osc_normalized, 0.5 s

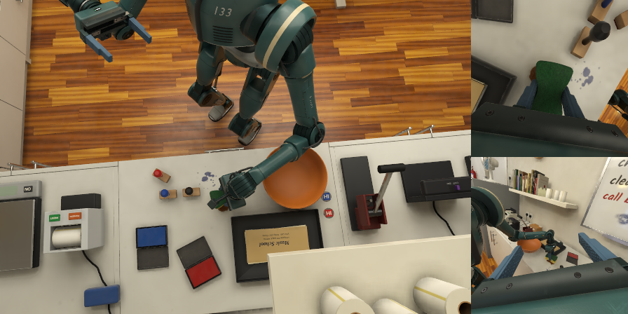R 339 -59 432, 7 100 -7, 91 -3 42, 110. L 457 332 54, 25 -16 -96, -51 -86 1, 46. Camera 483 402 1080, -15 -13 -98, -64 77 0

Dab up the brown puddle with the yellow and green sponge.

[0.000, 0.000, 0.000, 0.000, 0.000, 0.000, -1.00, 0.013, -0.001, -0.052, 0.000, 0.000, 0.000, 0.22]
